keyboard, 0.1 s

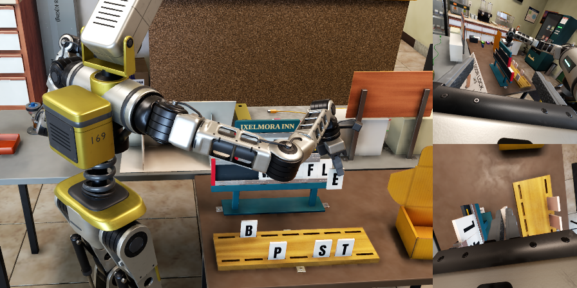R 404 807 1261, 37 93 -8, 11 -13 -99, 6. L -287 582 1571, 93 7 -35, -34 -8 -94, 110. Base. Camera 1804, 2 50 87, 100 -4 0

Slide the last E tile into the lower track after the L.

R> d11 r2 w15 k1 x6
